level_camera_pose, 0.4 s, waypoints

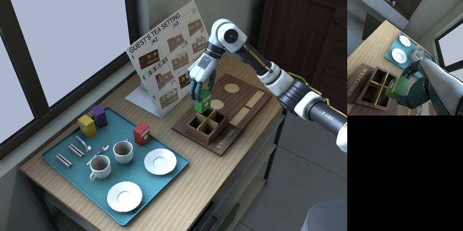R 88 889 949, 0 100 1, -71 1 -70, 45, tips 15 16 124, 24 75 125, 7 76 125, -10 43 56, -22 42 51. Base. Camera 1061, -1 72 69, 100 1 0
R522722487500600501429501430045t500500500i500500500m500500500r500500500l500500500 B500500500

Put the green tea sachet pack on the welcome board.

R527727491500600500439500421030t500509499i499495499m500495499r500499500l501500500
